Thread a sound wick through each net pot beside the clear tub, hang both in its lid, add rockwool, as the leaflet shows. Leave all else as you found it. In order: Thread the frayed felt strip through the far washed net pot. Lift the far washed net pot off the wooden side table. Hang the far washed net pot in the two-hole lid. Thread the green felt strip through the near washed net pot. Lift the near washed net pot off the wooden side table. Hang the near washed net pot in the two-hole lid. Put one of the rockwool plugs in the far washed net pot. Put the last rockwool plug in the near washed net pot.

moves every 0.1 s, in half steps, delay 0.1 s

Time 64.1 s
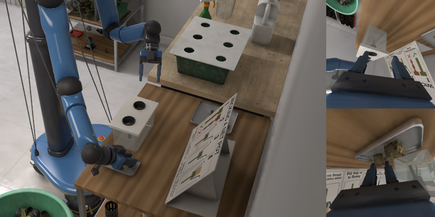C542 R491802517560564548437500578022e425749561 L504766599499571430600500498066e454760691

R500500500500500500497
hold
R500500500500500500497
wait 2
R500486500500500500496
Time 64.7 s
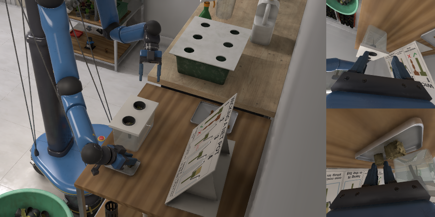C542 R491802517560564548437500578020e425749560 L504766599499571430600500498066e454760691

R499468502500500500508
R495446502504502502500
R490424502511506501500
R485410504519516493500
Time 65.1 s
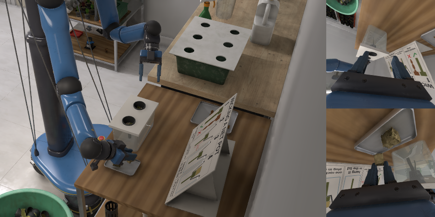C542 R491793517560564548438498579020e425750562 L504766599499571430600500498066e454760691

R479406508522524486500
R479410517513528482500
R484418525499530484500
R491430538486528493500
